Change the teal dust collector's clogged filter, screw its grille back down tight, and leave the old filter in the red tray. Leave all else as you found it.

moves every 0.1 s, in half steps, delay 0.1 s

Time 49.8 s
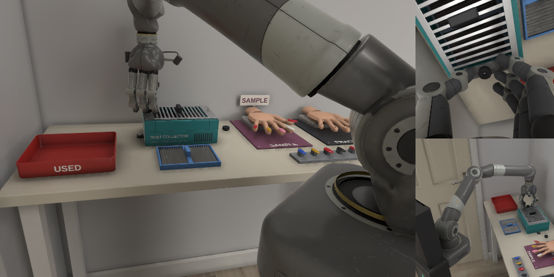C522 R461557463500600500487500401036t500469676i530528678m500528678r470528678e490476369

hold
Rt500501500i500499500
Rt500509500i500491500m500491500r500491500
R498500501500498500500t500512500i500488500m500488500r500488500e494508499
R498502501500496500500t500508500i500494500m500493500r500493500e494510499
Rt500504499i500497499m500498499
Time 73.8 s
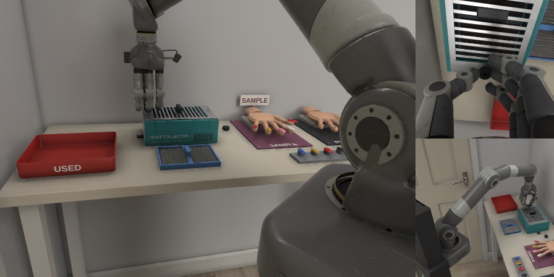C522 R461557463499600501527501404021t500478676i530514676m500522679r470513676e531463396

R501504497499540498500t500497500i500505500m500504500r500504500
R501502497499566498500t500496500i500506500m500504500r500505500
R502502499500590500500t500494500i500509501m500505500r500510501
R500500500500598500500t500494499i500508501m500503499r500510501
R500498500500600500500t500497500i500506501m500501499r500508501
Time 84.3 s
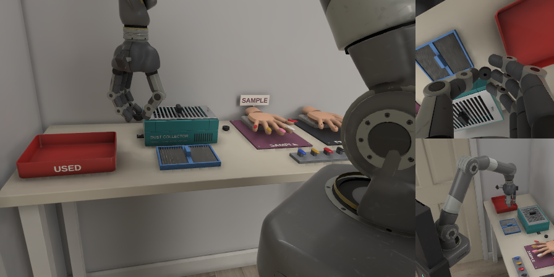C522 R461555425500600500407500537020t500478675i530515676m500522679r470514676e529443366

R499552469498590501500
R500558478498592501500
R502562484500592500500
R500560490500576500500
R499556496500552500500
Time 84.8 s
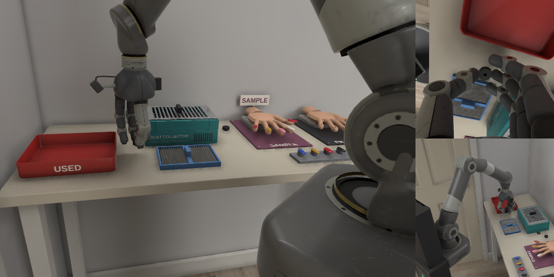C522 R461570420500600500460500591020t500478675i530515676m500522679r470514676e523445364

R500542500500528500500
R500526500
R502514499
R500508500
hold
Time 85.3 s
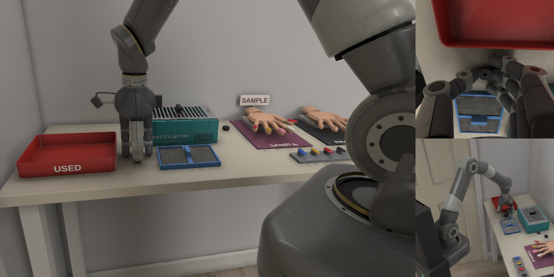C522 R461578419500600500477500597020t500478675i530515676m500522679r470514676e518448366

hold
Rt500504499m500494498
R500502500500498500500t500501500m500499500
Rt500499500i500502500m500501500r500502500
R500500500500500500500t500497500i500503500m500502500r500503500
R502490499500502500500t500496500i500504500m500503500r500504500
R502476499502504499500t500497500
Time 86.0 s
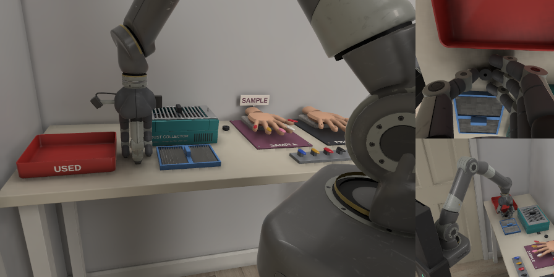C522 R461578419500600500476500597024t500477676i530516676m500524679r470515676e518448366

R501450502505516504500t500499500i500504501m500501500r500505501
R503428505509534506500i500504501m500499499r500505501
R515414514511550509500i500504501r500505501
R522412526515562514500t500499500i500503501
R534418540514568517500r500502501
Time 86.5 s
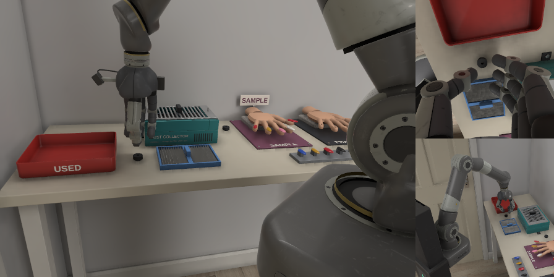C522 R463561422495599509508492599027t500474676i530522677m500524678r470522677e527439354

R542430551512568518500i500502501r500502501
R550446563510566522500
R554458570510566525500i500501500
R558466572508566526500
R559478573509564528500
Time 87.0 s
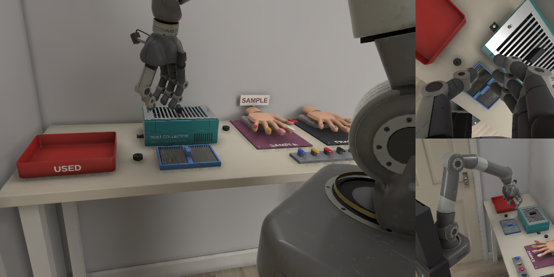C522 R476544439485595526568491573028t500474676i530524678m500524678r470524678e539433349

R559490576509562530500
R556498573506558530500
R544508555502544525500
R526514531502528518500
R512510514503514508500
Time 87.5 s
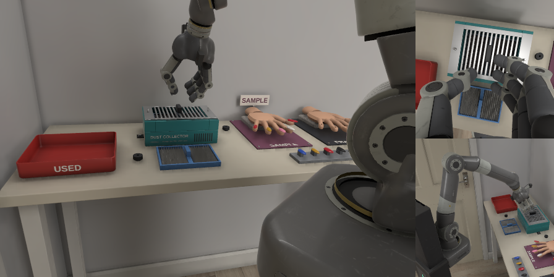C522 R490543457477589539595511529028t500474676i530524678m500524678r470524678e541433351

hold
hold
hold
R490502514488500493500
R481504530477500487500
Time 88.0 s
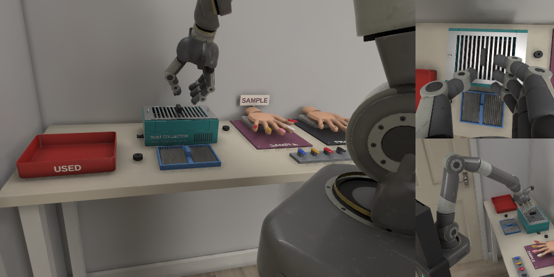C522 R491544458478589540596513526028t500474676i530524678m500524678r470524678e539434353

R477516537469500482500e446542573
R480526535465500480500e445556590
R483530536464500479500e441572595
R481534530466500482500
R488540515475500488500
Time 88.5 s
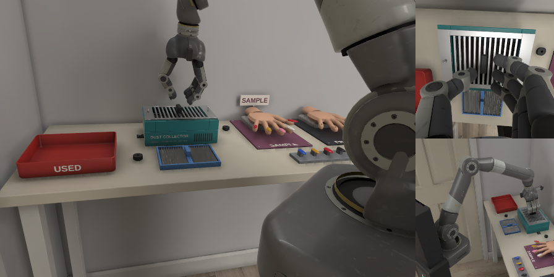C522 R485550467495599510597503523028t500474676i530524678m500524678r470524678e523451376

R496538505486500493500
R500526500493500497500
R500514500
R500504500
hold
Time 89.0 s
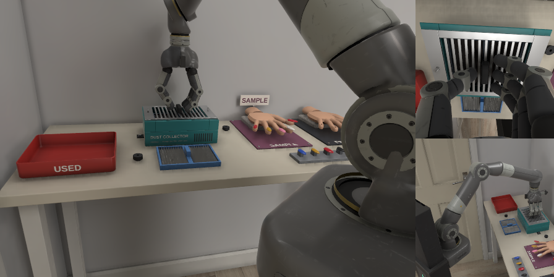C522 R485557468500600500597500523028t500474676i530524678m500524678r470524678e520457382

hold
Rt500505500i500495500m500495500r500495500
hold
Ri500495500r500494500
Rt500505500i500495500m500495500r500494500
Rt500505500i500495500m500495500r500495500
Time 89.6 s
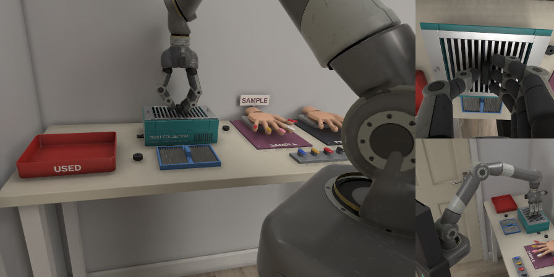C522 R485557468500600500597500523019t500478676i530520678m500520678r470519678e520457381

Ri500495500m500495500r500494500
Rt500505500i500495500m500495500r500494500
Rt500499500i500495500m500501500r500494500
Rt500499500i500495500m500501500r500497500
Ri500495500r500500499
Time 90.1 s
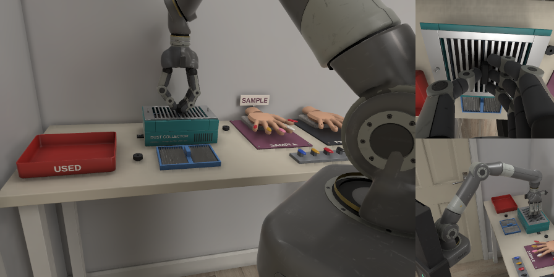C522 R485557468500600500597500523012t500481676i530512678m500517679r470512679e520457381

Rt500502500i500499500m500498500r500498499
Rt500507498i500499499m500496499r500495499
Rt500510497i500497498m500494498r500493498
Rr500494498
Ri500496498
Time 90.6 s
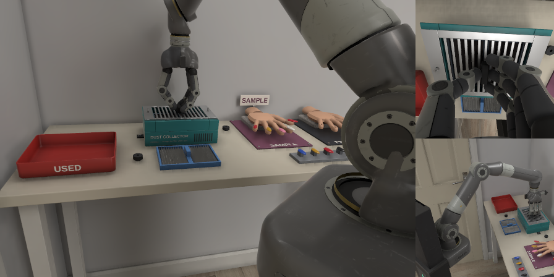C522 R484557468500600500597500523010t500483676i530510678m500516678r470510678e520457381

Rm500495498r500495498
R500498500
R500496500
R500490500
R500484500
R500478500
R500472500
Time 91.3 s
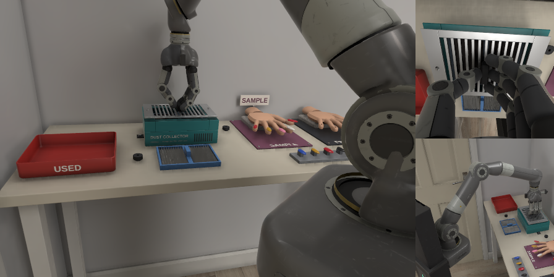C522 R484555468500600500597500523010t500483676i530510677m500516678r470510678e520456381

R505462497500494500500t500509496m500494498
R518446488500478500500t500510496i500496499m500493498r500494498
R535438474500462500500t500511495r500493497
R555444456500452500500m500492497
R568458444499448498500
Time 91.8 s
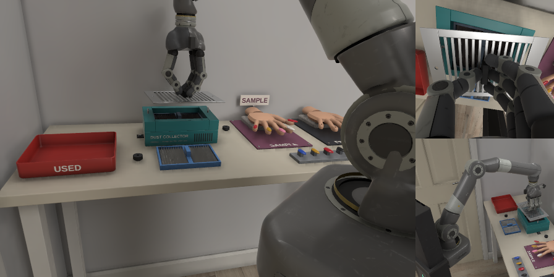C522 R490542464500600501590500543009t500483675i530509678m500516678r470509678e526450377

R577472439499446498500
R578484437500446500500
R580494436498446501500
R580500436497446499500
R578508437499446498500
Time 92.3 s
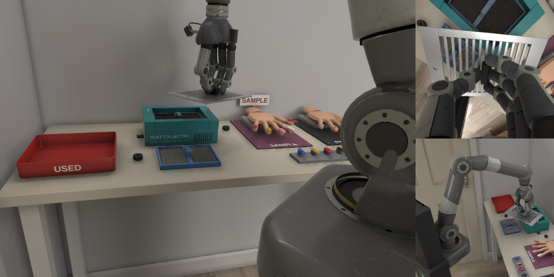C522 R512537447499600501557500582009t500484675i530508677m500516678r470509678e543436361

R578518437499448498500
R577526439499448498500
R573538444499446498500
R565552449499446498500
R551566458499450498500
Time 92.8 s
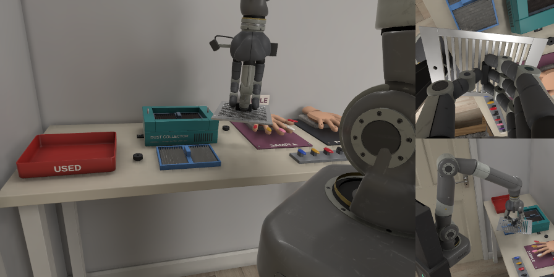C522 R534547429499600501503499600009t500484675i530508677m500516678r470509678e558429346

R533576473499458498500
R515578487499470498500
R505572497500486500500
R502562499
R500554500500500500500
